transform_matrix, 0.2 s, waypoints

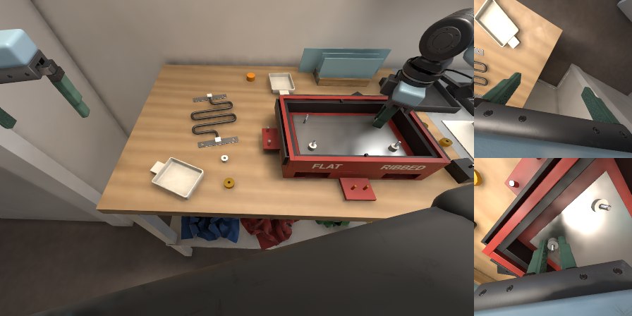R 472 -481 59, 1 0 -100, -71 70 -1, 21. L 519 250 192, 0 1 -100, 0 100 1, 110. Base. Head -14 55. Camera 194 -17 422, 56 -13 -82, -23 -97 0
right matrix: -0.700 -0.714 0.010 0.472 -0.714 0.700 -0.002 -0.481 -0.006 -0.009 -1.000 0.059; gripper: 0.021
left matrix: -1.000 -0.002 0.002 0.519 -0.002 1.000 0.007 0.250 -0.002 0.007 -1.000 0.192; gripper: 0.110
base: 0.000 0.000 0.000
head: -0.237 0.961

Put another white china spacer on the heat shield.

right matrix: -0.700 -0.714 0.011 0.472 -0.714 0.700 -0.002 -0.481 -0.006 -0.009 -1.000 0.059; gripper: 0.032
